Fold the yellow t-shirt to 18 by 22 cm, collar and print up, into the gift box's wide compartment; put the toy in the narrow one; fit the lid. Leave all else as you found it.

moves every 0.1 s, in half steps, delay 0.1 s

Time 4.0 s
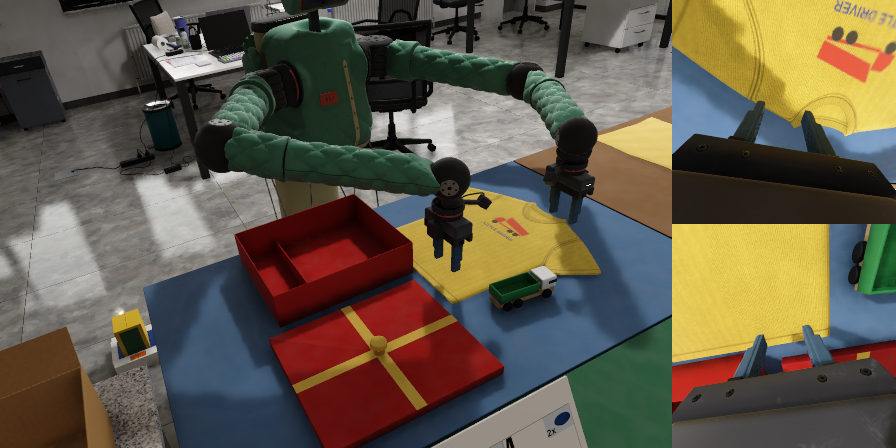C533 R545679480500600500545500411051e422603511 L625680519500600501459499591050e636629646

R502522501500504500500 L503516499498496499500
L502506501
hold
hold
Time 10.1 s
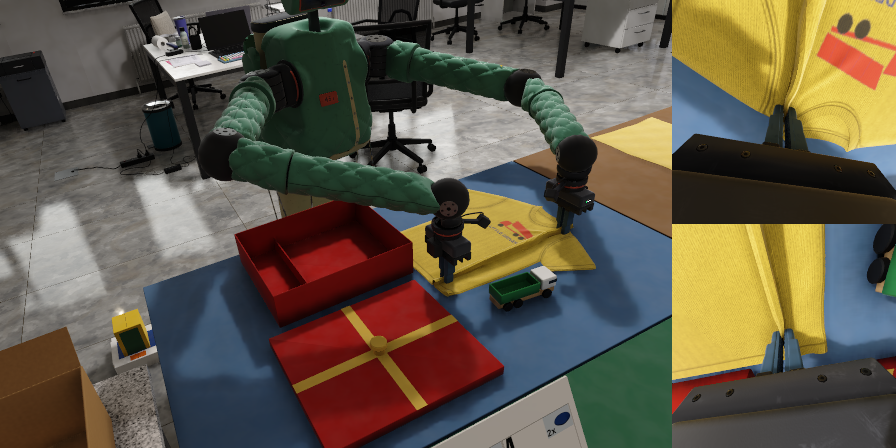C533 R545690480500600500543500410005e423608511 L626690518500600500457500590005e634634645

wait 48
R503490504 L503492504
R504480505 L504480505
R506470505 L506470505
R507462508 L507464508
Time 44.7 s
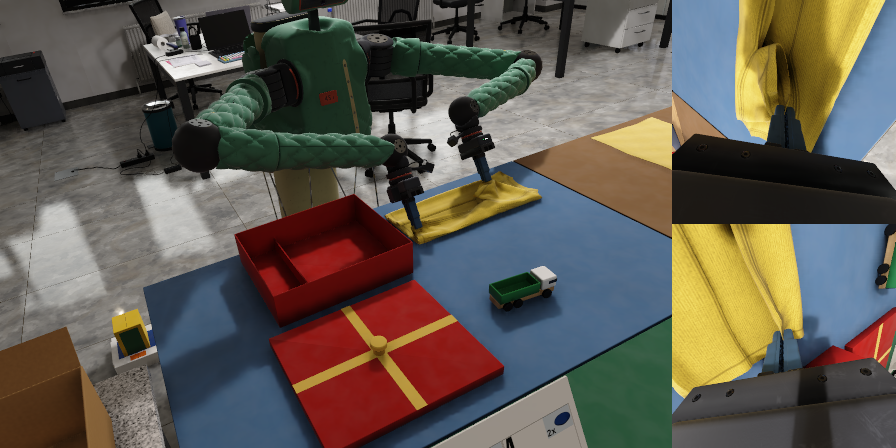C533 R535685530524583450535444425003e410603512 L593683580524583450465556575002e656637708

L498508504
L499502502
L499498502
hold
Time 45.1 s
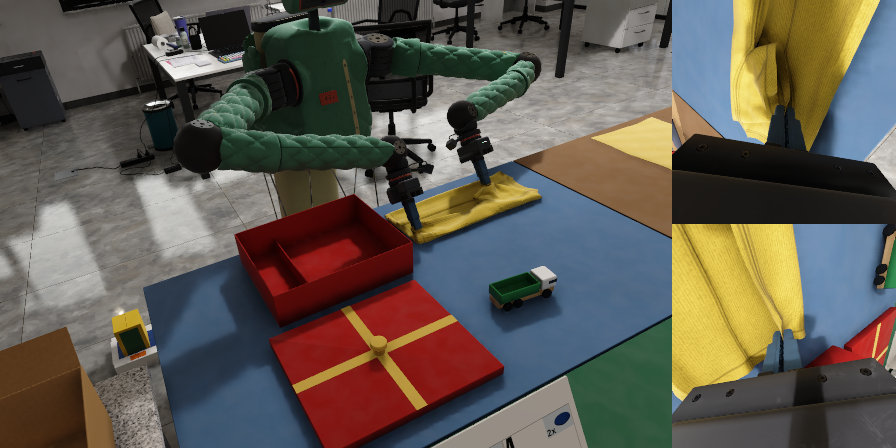C533 R535686530524582448535443426003e410603512 L593685581525582448465557574002e656639709

hold
hold
hold
R497496501 L497496501
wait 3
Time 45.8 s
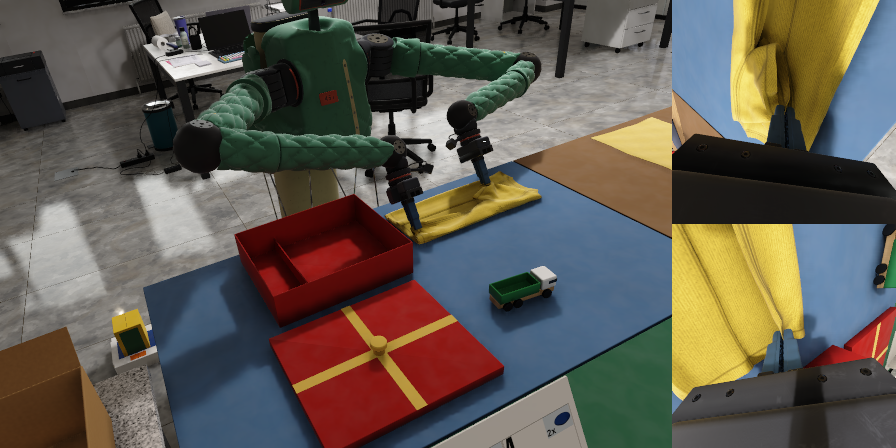C533 R535686530524582448535443426003e410603512 L593685581525582448465557574002e656639709

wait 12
R497498505498500499500 L497496505498500499500
R496498507496500498500 L496496507496500498500
R495498509495500497500e505502498 L495498509495500497500
R495498509495500497500e512500499 L494498511495500497500
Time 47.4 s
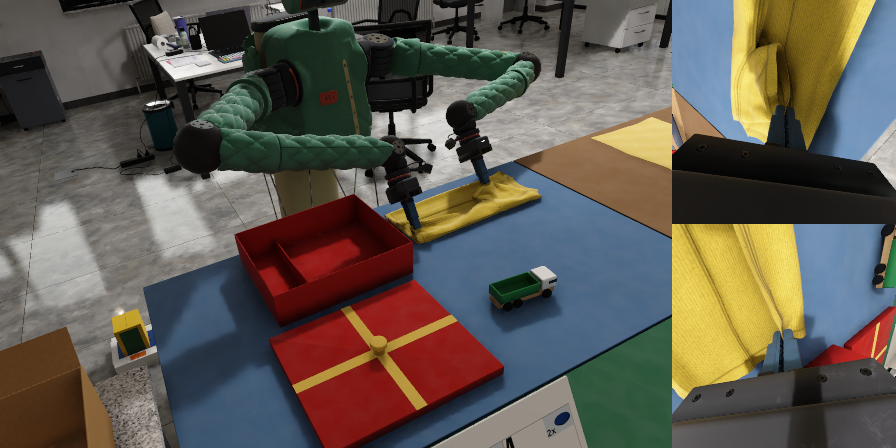C533 R534686531525581447534441427003e410603512 L593685582525581446466559573002e656640710

R495498509495500497500 L495498511495500497500
R496496507496500498510 L495496509496500498510
R497498505498500499506 L497498505498500499506
L498496504
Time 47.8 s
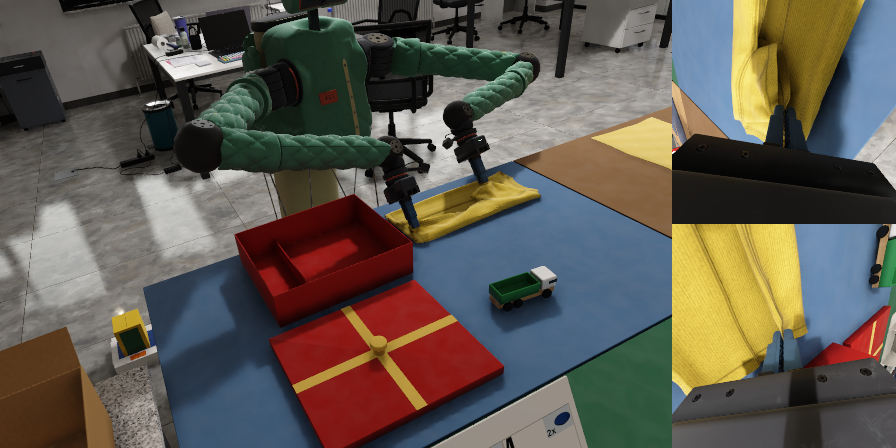C533 R534686532526579445534439428003e411603512 L592685583526579445466561571012e656640712

hold
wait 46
R499498502500500500506 L497496501500500500507
R499496502
R498496504500500500513 L498496504500500500514
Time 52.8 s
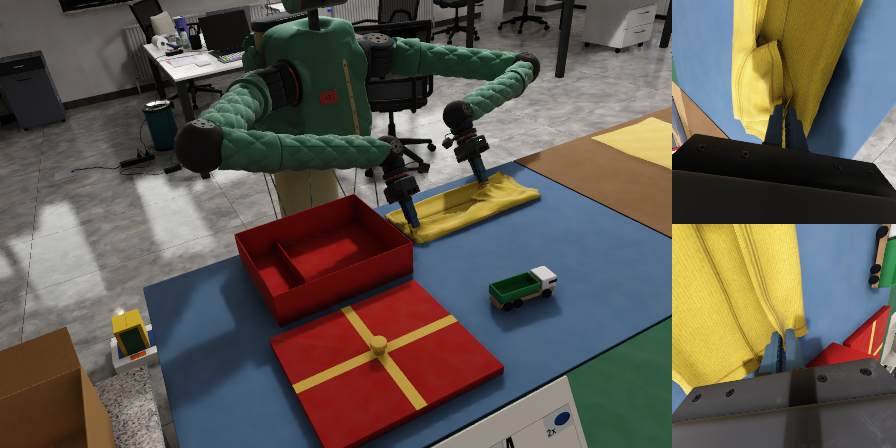C533 R534686532526579445534439428007e411603512 L592685583526579445466561571006e656640712

R498494504 L498494504
R497494505498500499506 L498492504498500499506
R497492505 L498492504
R495492504500500500500 L497494505500500500500
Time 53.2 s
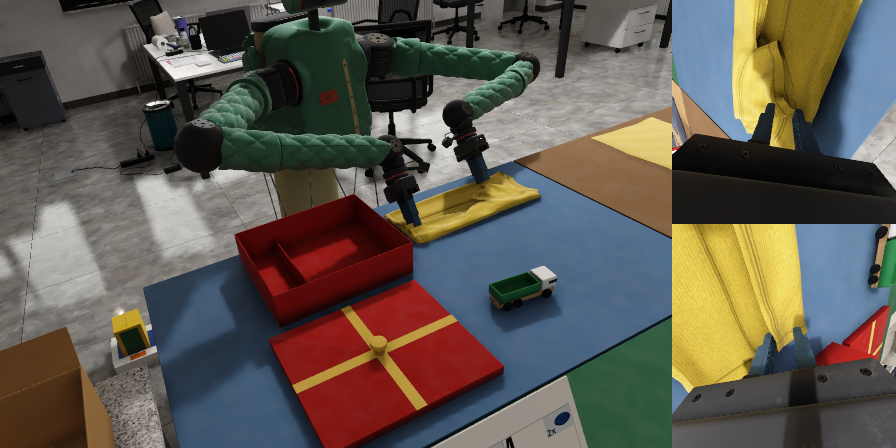C533 R534685533526579444534439429026e411603512 L592684584526579444466562571026e656640712

R497490505504500502500 L496490507504500502500
R495488509507500504500 L494488508507500504500
R494484512509500505500 L494484512509500505500
R492482516509500505503 L493482514509500505503
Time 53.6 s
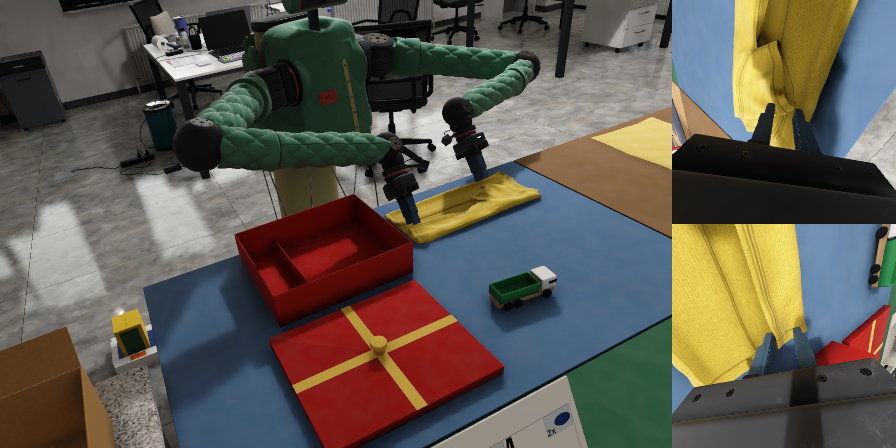C533 R533684534525581447535441427026e410602512 L591682585525581447466559573026e656638712

R490478520510500503500 L491478518509500505500
R490476520510500503500 L490478520509500505500
R489472521509500505500 L489474521509500505500e504478497
R489472521507500504500 L490474520507500504500
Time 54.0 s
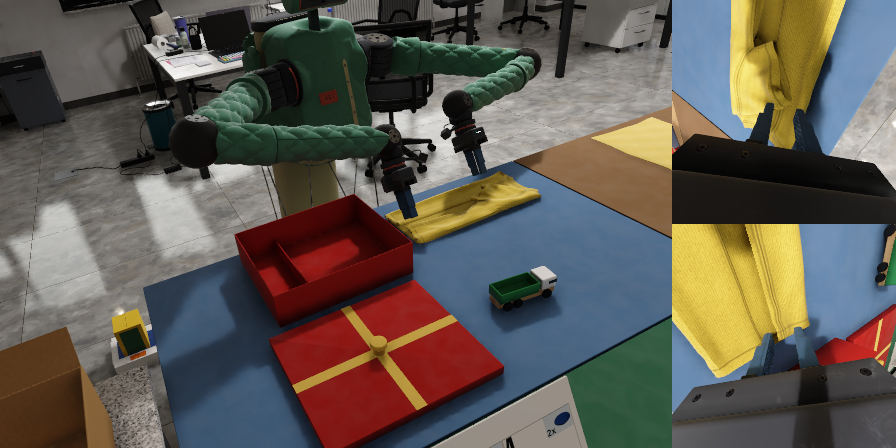C533 R532680537523584452536446423029e408600513 L590679588523584451464554576029e657636712

R493482514505500503500 L493482514505500503500
hold
R499498502
hold
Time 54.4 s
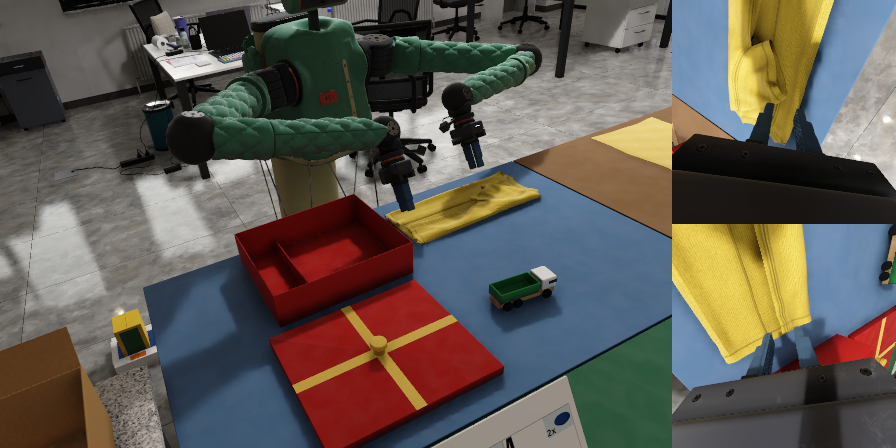C533 R530677540521587455537450422029e407598513 L588676591521587454463550578029e657632712

R498496504500502500503 L500496500500498500503
R496494507501506498500e505494498 L503492490502494501500
R495492509505512496500 L508486480504488505500
R495492511506516496500 L509484473504482509500
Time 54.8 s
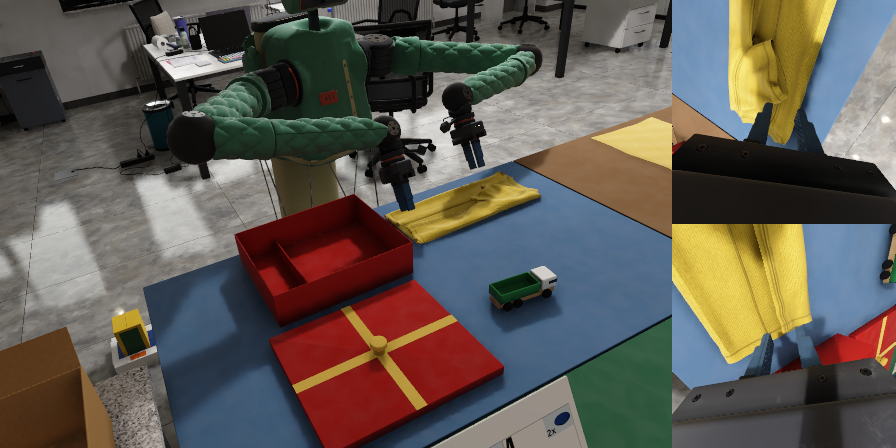C533 R530676540521587455534451420032e408597513 L589675589522587456460549578032e657632709

R492492512509518496500 L509484469506480510500
R494490512509520496500 L508486468506480510500
R493490514509522496503 L507484465506480510503
R493490514507522495500 L508482463506478510500
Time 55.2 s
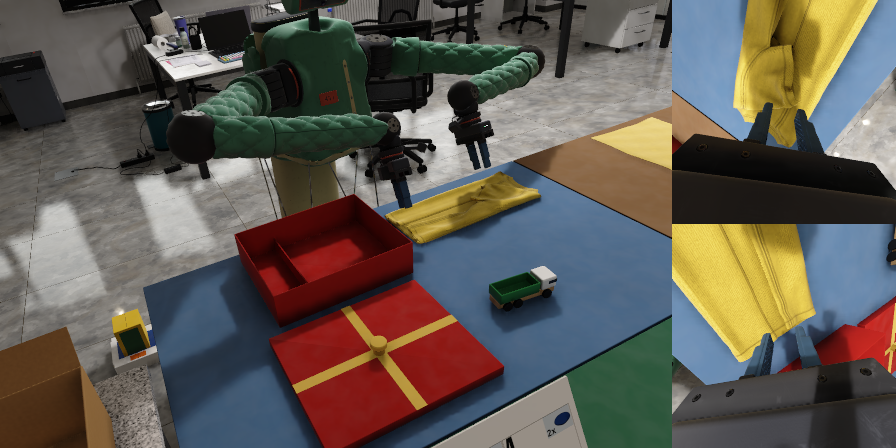C533 R529675542518589458523454414032e408598513 L591673583521590462448543574032e656632703

R492490516510522494500 L507482461506476510505
R492490516510524494500 L502484461508474511500
R492492516511526492503 L499484459507472513500
R492492516511526492500 L498484456507472513500
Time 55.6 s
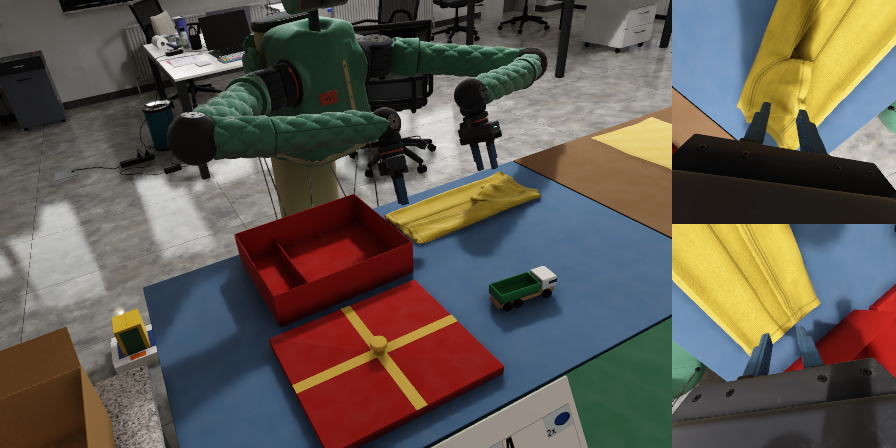C533 R528674545515591461507460409035e408599513 L592670575520593470433535566037e655631693

R490492515513528493500e500504500 L496486455509472514503
R493490514512528495500 L492488458509472514500
R494492515513530493504 L492488460509470514500e480500438
R494494517513530493500 L488488458509468514500
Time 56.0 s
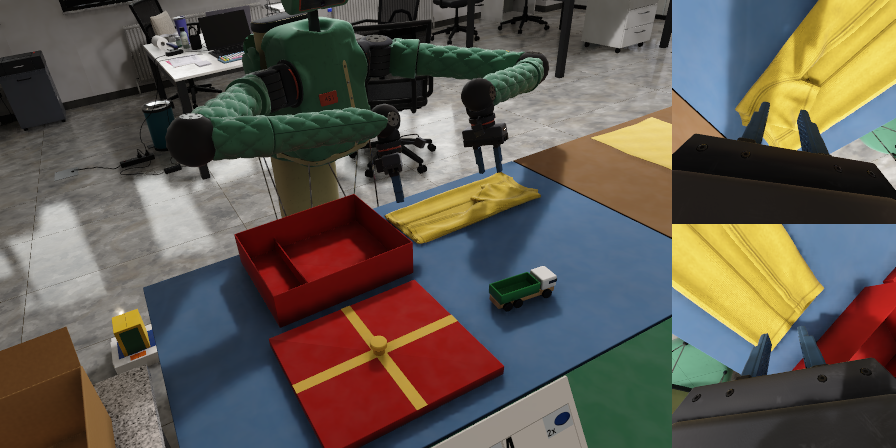C533 R526673548513593466487467406038e407599513 L592668566515597480418524552040e652632681

R493494514513530493500 L485490459509468514504
R493494514513530493500 L482492461508468515500
R494494512514530491503 L480492465508468515500
R494496512513532493500 L474494467509468514500
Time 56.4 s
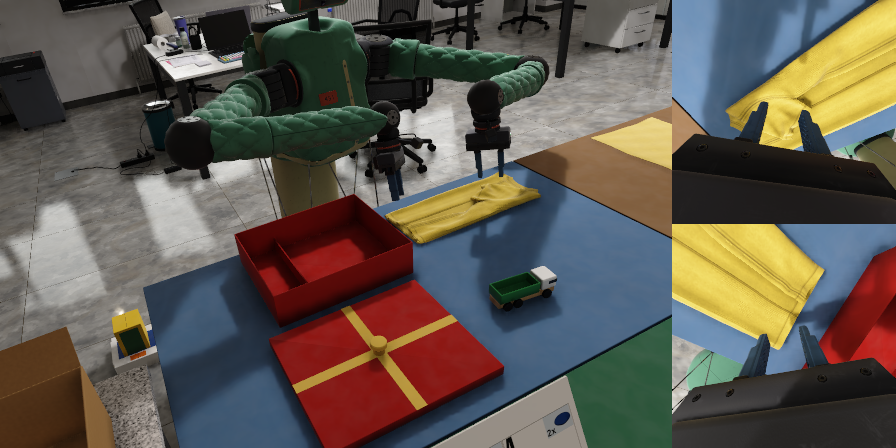C533 R525672550511595472465477409042e406601513 L589666557509599490406512533044e648631670

R494498512511532492500 L471496469510468512500
R496498512510530494500 L465500468510470507500
R494500511509528496500e504508500 L453502465509472505503
R495500511506528496500e507502499 L441502461508474502500e464476430
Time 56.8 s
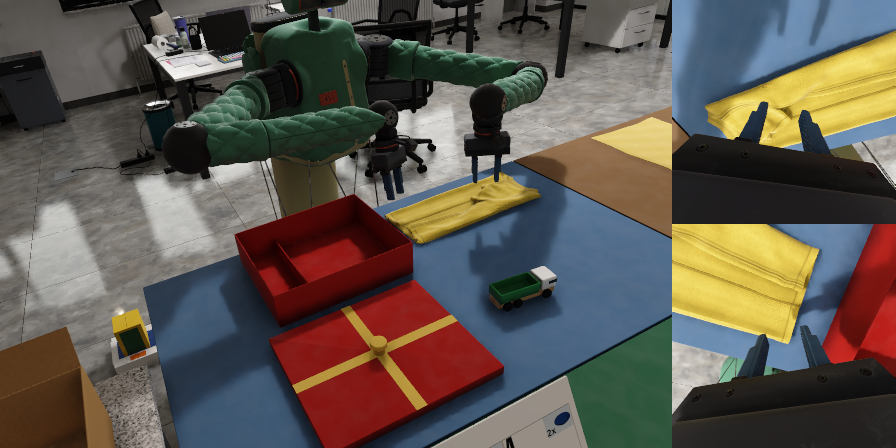C533 R523672552510597478442488419045e404603513 L581666548501600499400502509044e641633655

R495502511505528498503 L435504460508474502504e462464429
R493502510505528498500 L432502458508474502500
R493504510506526497500 L427508458507476504500
R495504509506526496500 L427508458507476504500
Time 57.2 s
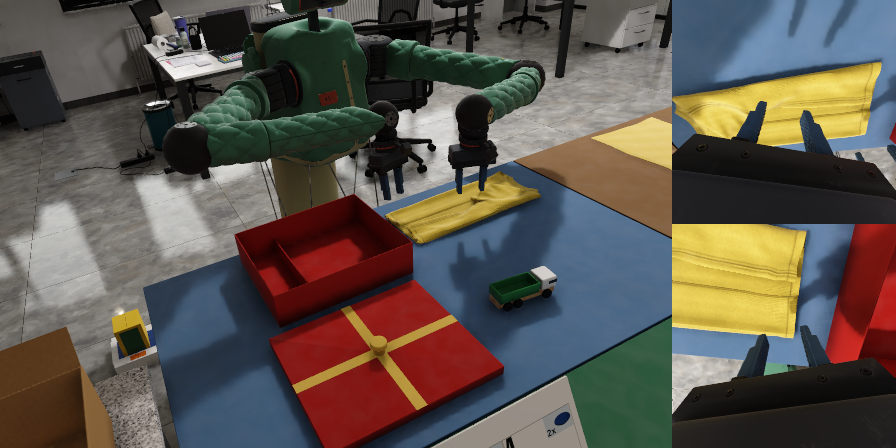C533 R522673554508598481427493432048e403604513 L568667539500600505401500490048e632628641

R496504507506526496500 L431510460507474504500
R496504507506526497500 L437510465508476502500e451484439
R497504505506526497500 L440510469508476502503e454474445
R497504505505524498500 L448506475506478501500e460482455
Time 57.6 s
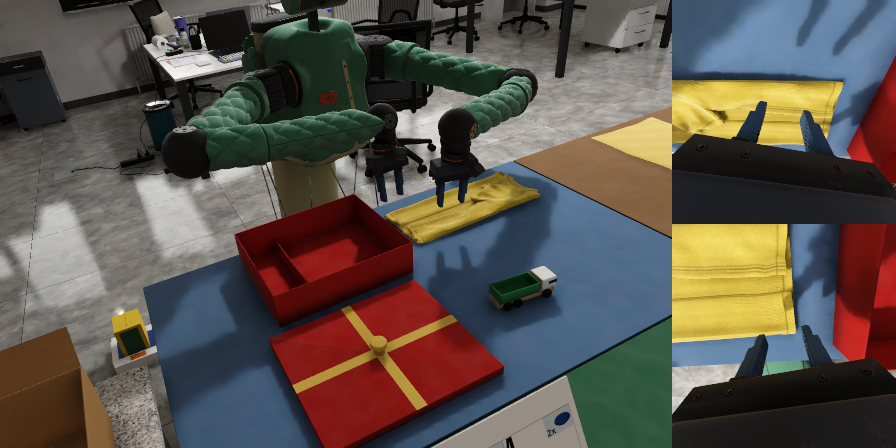C533 R521674555507598484416497445048e403606513 L555670532496599511403499474048e625628632

R498506504505520498503 L456510482505482503500e465508464
R500504504 L464508486504488502500e470514471
R501504503502504501500 L468510488502492501500e471518474
R498504504 L471512492
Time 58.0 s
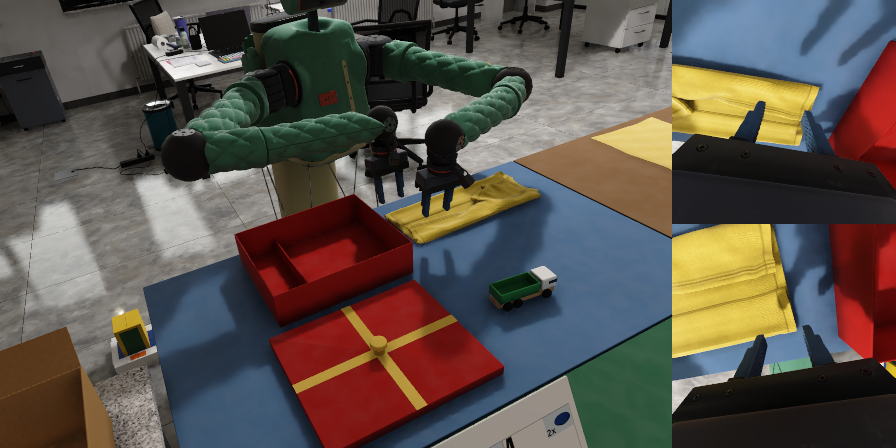C533 R521676555507599486410500457051e403607513 L544673527494599514408500461051e617626624

R499504502 L474510493498498499500
R499504502 L477512497498498499500
R499504502 L477512497500496500500
R499504502502500501500 L480512499
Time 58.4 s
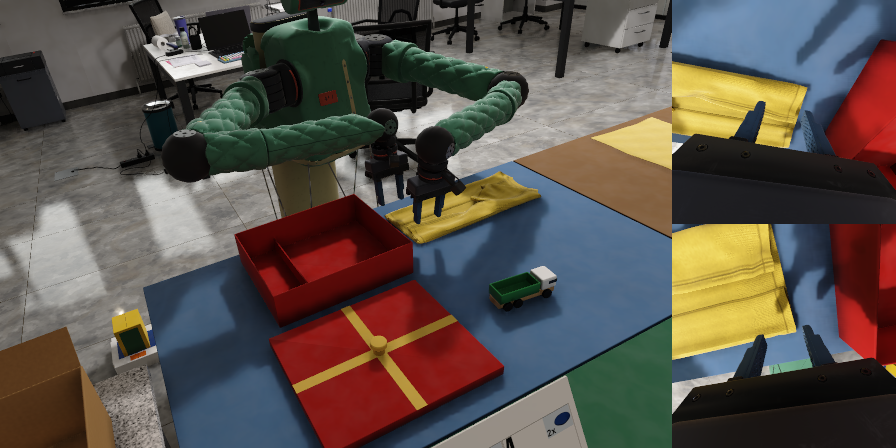C533 R520677555506599487409500457051e403608513 L540675525494599514408500460051e615628621

R500504500 L484512501500498500500
R502502501 L487510503
R502502501 L487508503500498500500
hold
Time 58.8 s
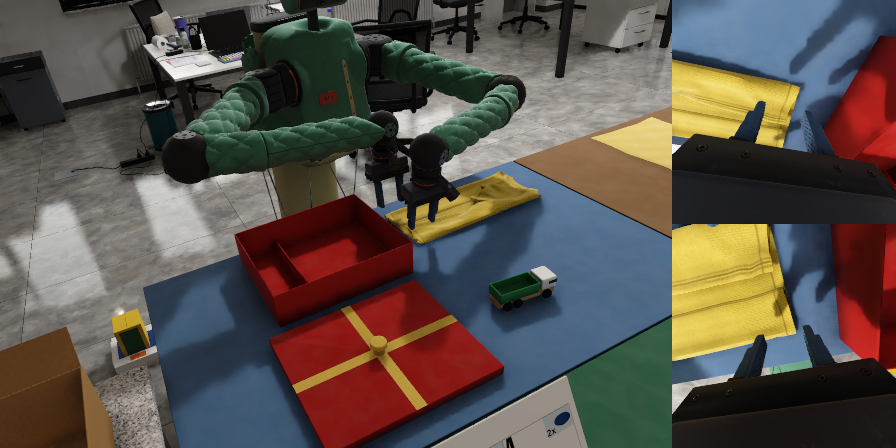C533 R520679554506599488409500457051e402609513 L536679524493599514409500458051e612630620

L496498503
hold
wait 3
R502498505 L502498505
hold
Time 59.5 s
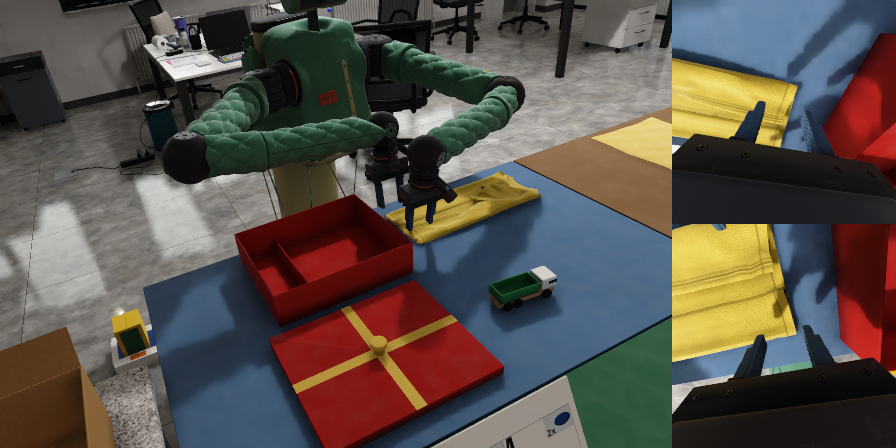C533 R520679554506599487409500457051e403609513 L535679524493599514410500457051e612630619

hold
hold
R505504503500500500497 L504502505500500500497
R511510505 L512510508500500500493
R515516506498500499500 L518516509
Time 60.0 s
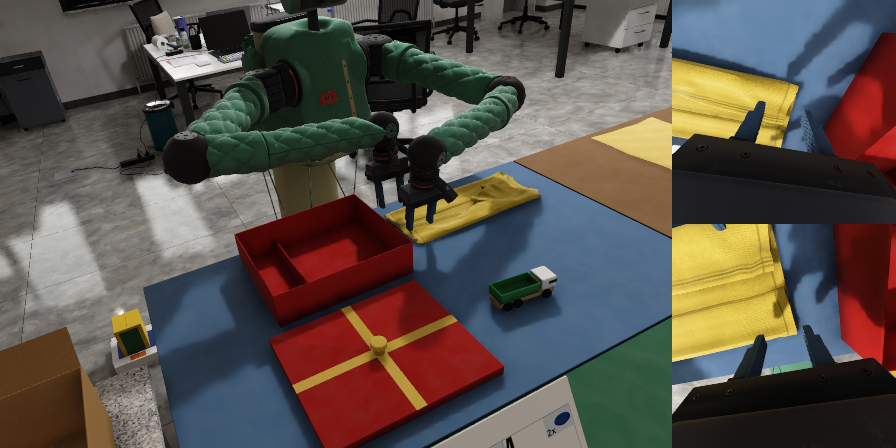C533 R521680555506599488410500457051e404610513 L536680525493599515410500457044e613631620

R517518506498500499492 L518518509498500499496
R515520506498500499500 L516518508
R512518506 L512518508
R507518504498500499500 L506518505
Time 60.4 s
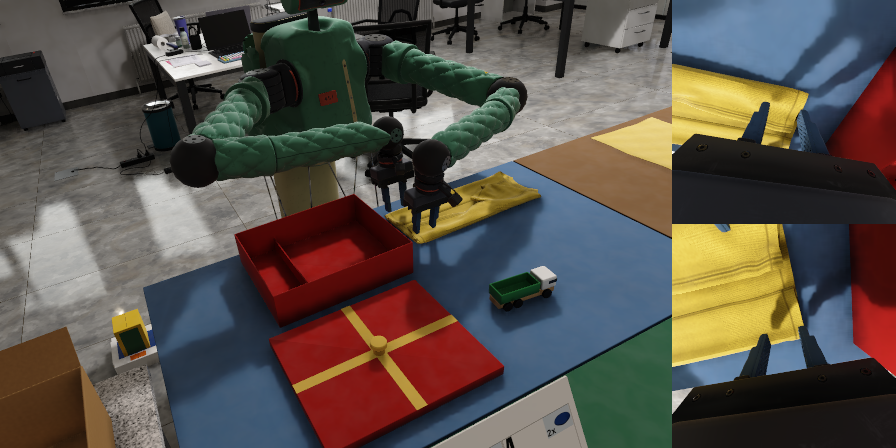C533 R524684555506599487409500457040e407611512 L539684526494599514409500457040e615632622

R503516504 L503516504
R501512503e504506500 L501512503
R501510503498500499497 L501510503500500500497e493516496
R501506503e503508499 L501508503e493510496
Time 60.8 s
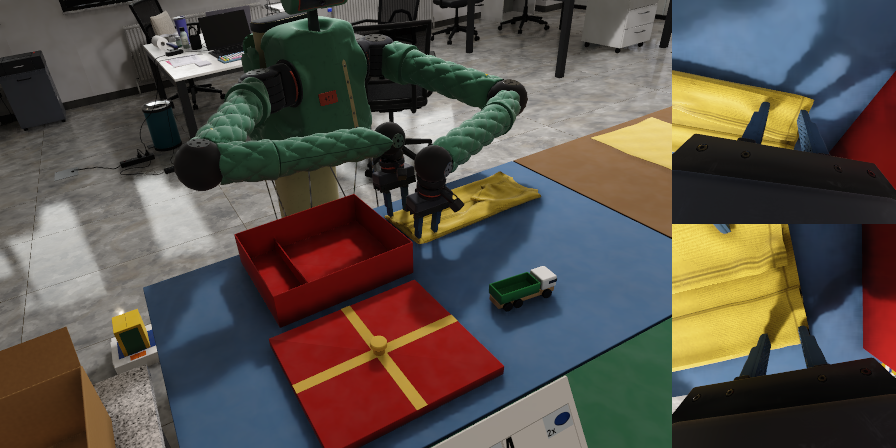C533 R525688555507599486409500457040e409613512 L540688526494599514410500457040e615634623

R501502503500500500500 L501500503e493502496
Le492510494
hold
hold
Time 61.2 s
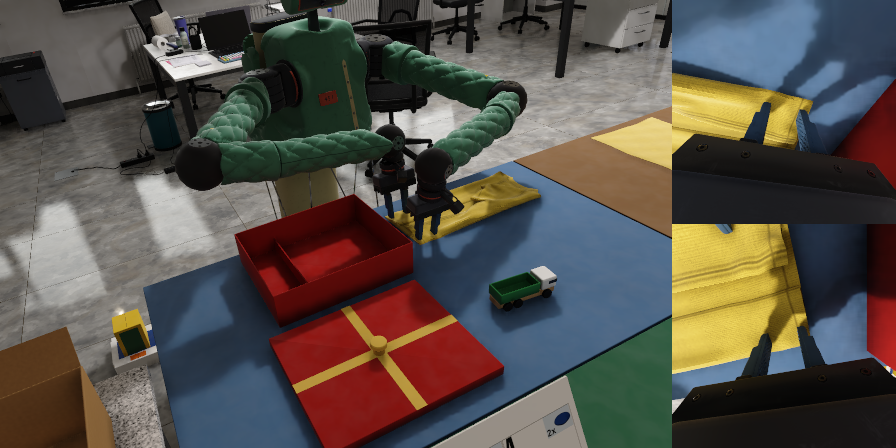C533 R525689556507599486410500457037e409613512 L540689527494599514410500457037e615635623

hold
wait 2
R501500503500500500497 L501500503500500500497
R503500504500500500491 L503502504500500500492
R504500505500500500496 L504502505
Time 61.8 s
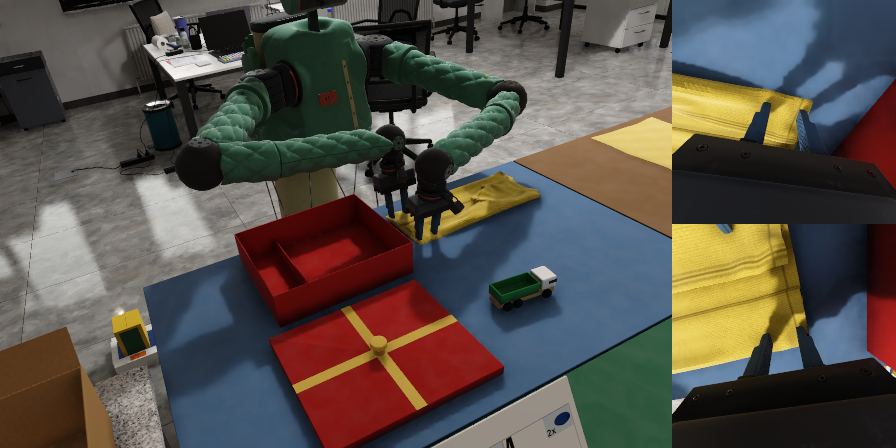C533 R525689556507599486410500457029e409613512 L540689527494599514410500457029e615635623

R504502505 L504500505500500500497
R504500505 L504500505500500500490
R504500505500500500493 L504502505500500500497
R504500505 L504502505500500500506
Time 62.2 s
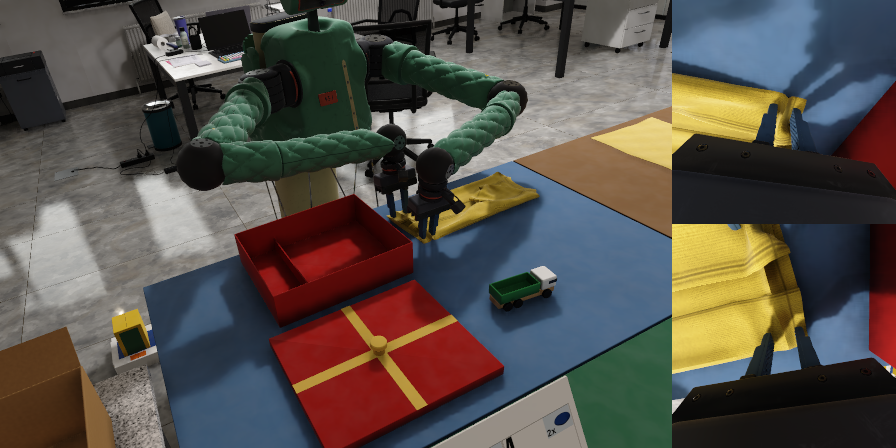C533 R526689556506599486410500457029e410613511 L541689527493599514410500457019e616635624

R504500505 L506500505500500500503
R504500505500500500497
R504500505500500500494 L504502505500500500490
R504500505 L504502505500500500490
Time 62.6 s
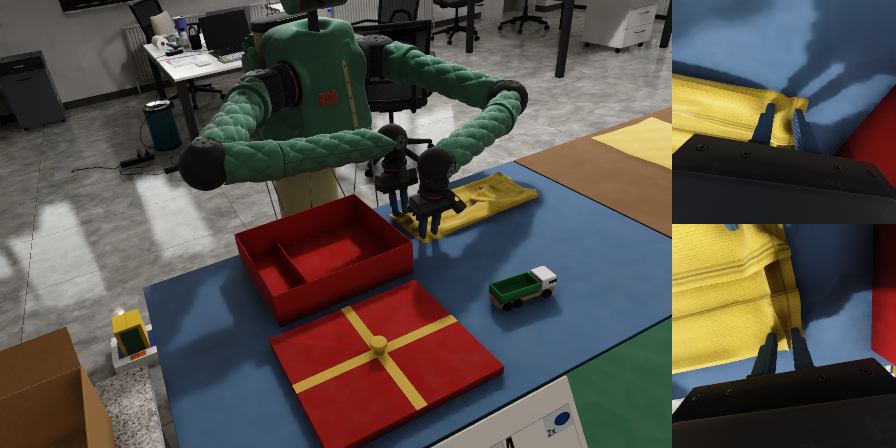C533 R527689556506599486410500457018e411613511 L541689527493599514410500457017e616635624

R504500505500500500497 L506500505
R504502505 L506500505
R504500505500500500492 L506502505501500498492
R504500505500500500492 L504502506501500498492
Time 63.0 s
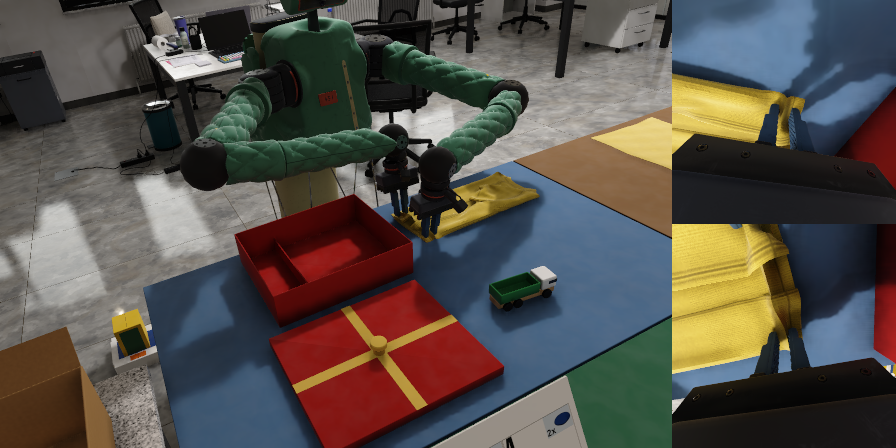C533 R527689557506599486410500457008e412614511 L542689527493599514409499457009e617635625

R505502503 L504502506
R505500503 L506502505
R504500505 L506502505
hold
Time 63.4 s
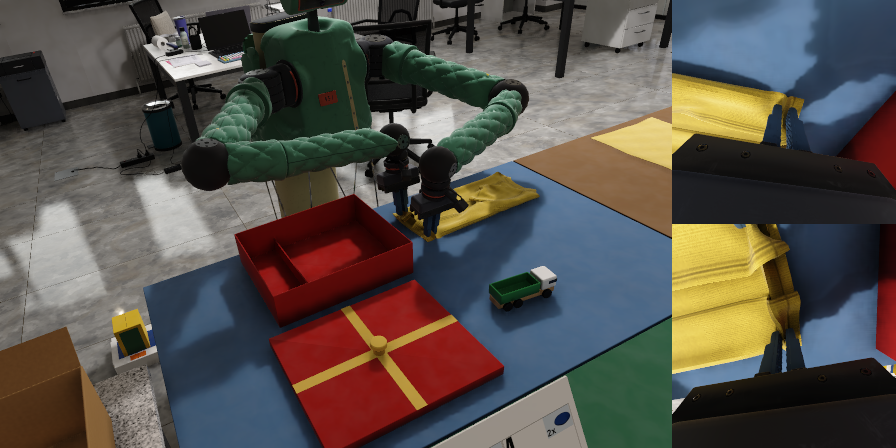C533 R528689557506599486410500457008e413614511 L543689528494599514409500458008e617635625

hold
hold
R505490503 L504490505499500502500
R507480504499500502500 L508480506498500504500
R510470507496500503500 L510472507498500504500
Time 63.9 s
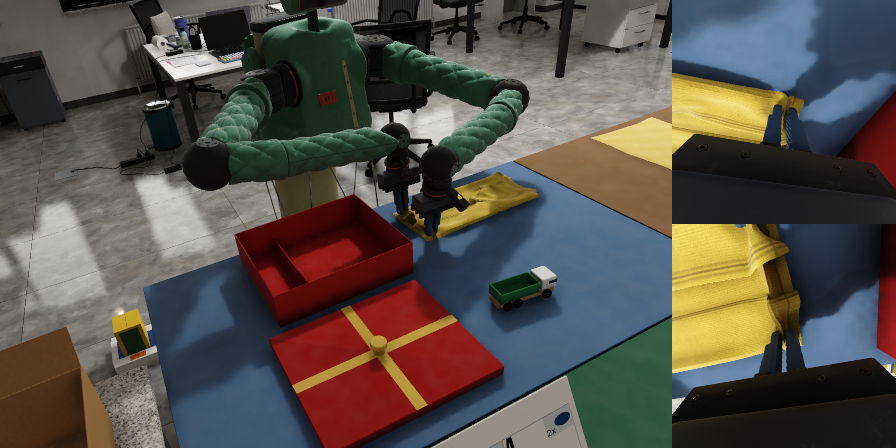C533 R529688557506599486410500457008e414613511 L544688528493599513410499457008e618635625

R511466510495500504500 L509466509498500504500
R511466510497500505500 L509464509497500505500
R512466508497500505500e530480499 L512466508497500505500
R514464507497500505500e530478499 L514466507497500505500
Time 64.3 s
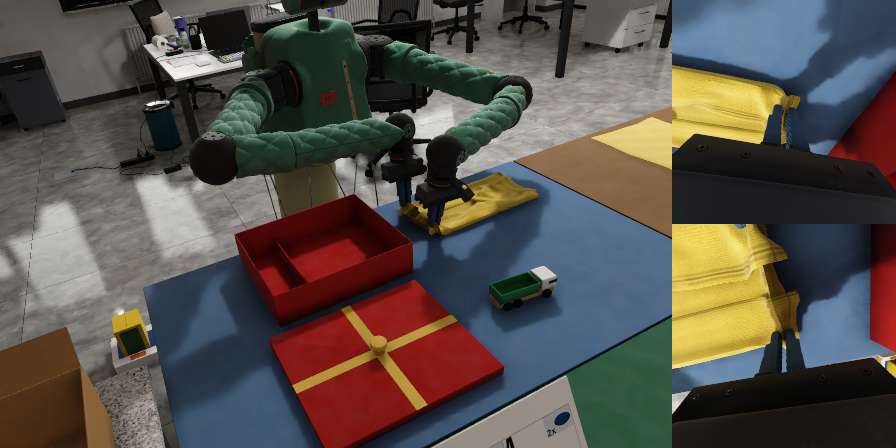C533 R531682558503599484410496457008e418610511 L545682529489599512410495458008e621633628

R517464511497500505500e536480500 L515464510497500505500
R519466512497500505500e538486501 L518466514499500506500
R520460513497500505500e538480501 L520460513497500505500
R522462514496500507500 L522464514497500505500
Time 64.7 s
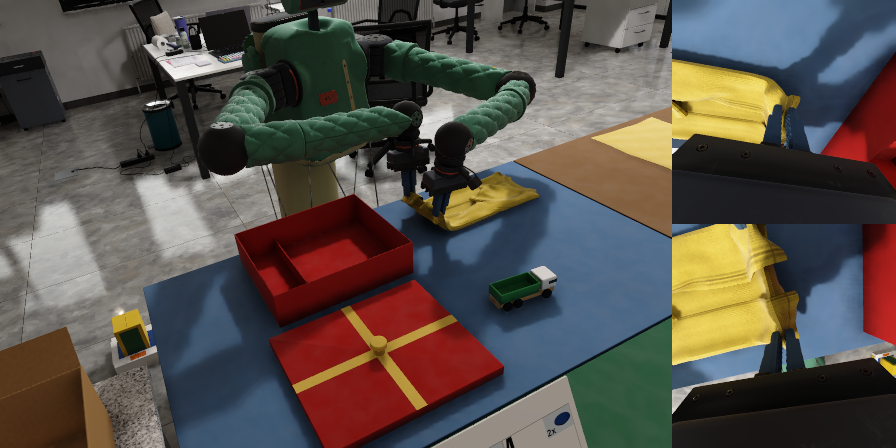C533 R534675560499598482410492458007e424605511 L549675531486598511410491458008e624631631

R526462516496500507500 L524462515496500507500
R529464517496500507500 L530464516498500508500
R530466516496500507500 L532464517496500507500
R534466517496500507500 L533464519496500507500
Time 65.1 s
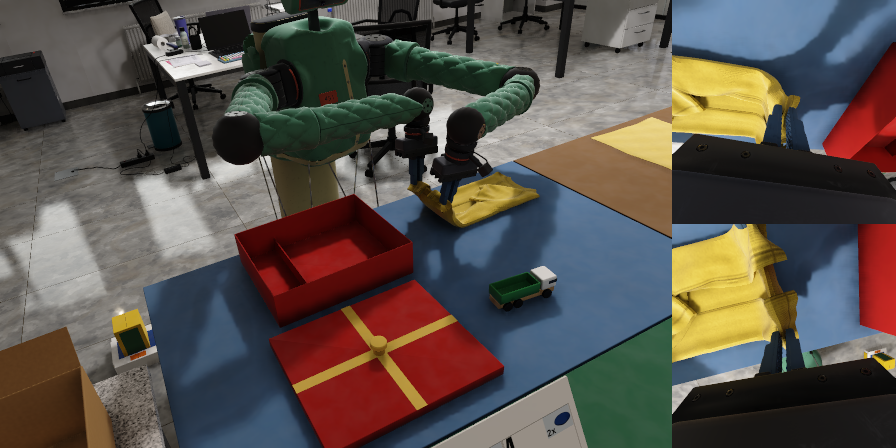C533 R540668563494598480410486458007e433599512 L554668533481598509410486458008e628629636

R535466520496500507500 L535466520496500507500
R538468522496500507500 L536468521496500507500
R540470523496500507500 L539470520496500507500
R542474524496500507500e567484514 L543472522496500507500
